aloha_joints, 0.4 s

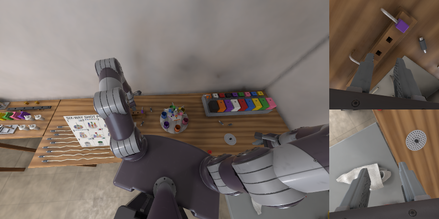R joints 52 0 31 117 1 32 33, 235 -411 328, 0 0 -100, 100 8 0, 48. L joints 34 41 36 87 -4 16 106, 370 399 134, -1 1 -100, -69 -72 0, 35. Torso joints 884. Base. Camera 5 19 922, 47 14 -87, 29 -96 0
[0.586, 0.712, 0.634, 1.514, -0.068, 0.285, 1.858, 0.37, 0.911, -0.003, 0.543, 2.047, 0.009, 0.553, 0.574, 0.51, 0.884, 0.000, 0.000, 0.000]

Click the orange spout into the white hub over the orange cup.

[0.682, 0.746, 0.625, 1.452, -0.033, 0.320, 2.340, 0.37, 0.911, -0.003, 0.543, 2.048, 0.008, 0.553, 0.575, 0.51, 0.884, 0.000, 0.000, 0.000]
